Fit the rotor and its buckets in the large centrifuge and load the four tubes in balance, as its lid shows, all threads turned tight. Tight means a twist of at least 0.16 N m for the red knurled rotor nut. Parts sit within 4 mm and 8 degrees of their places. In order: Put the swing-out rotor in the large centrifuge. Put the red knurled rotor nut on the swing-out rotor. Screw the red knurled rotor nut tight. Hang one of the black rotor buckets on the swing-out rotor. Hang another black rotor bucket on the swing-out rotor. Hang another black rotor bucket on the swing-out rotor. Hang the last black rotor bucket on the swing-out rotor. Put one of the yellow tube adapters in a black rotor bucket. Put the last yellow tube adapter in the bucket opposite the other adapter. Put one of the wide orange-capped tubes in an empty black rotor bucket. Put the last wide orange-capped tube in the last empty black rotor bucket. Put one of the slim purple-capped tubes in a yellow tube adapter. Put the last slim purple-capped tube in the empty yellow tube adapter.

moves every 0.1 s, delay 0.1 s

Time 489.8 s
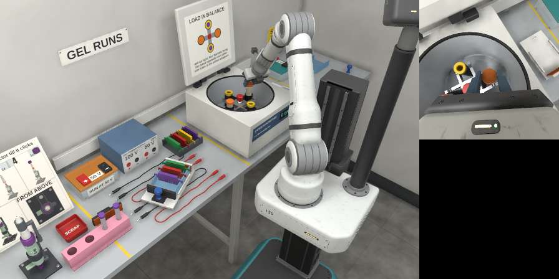C538 R551726638479583552593500537034e572616538

R500515499
R500510499
R500504500
hold
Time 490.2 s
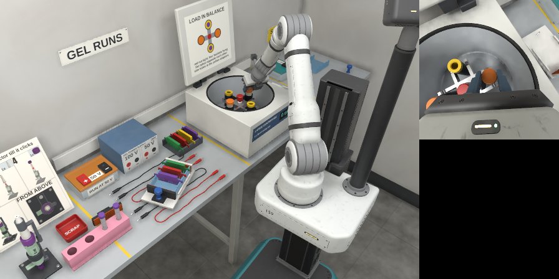C538 R551733638480583552593500536034e572619542

hold
R499500500500500500513
R499499500
hold
R500498500
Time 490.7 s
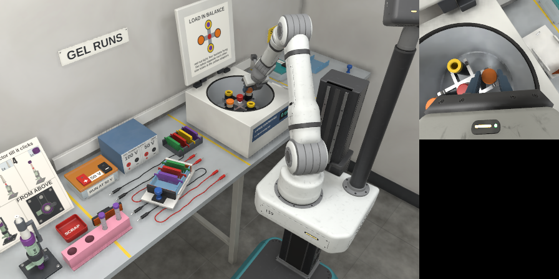C538 R551732638480583552593500536041e572619542

hold
R500497500
R500492500
R498486498500499500493
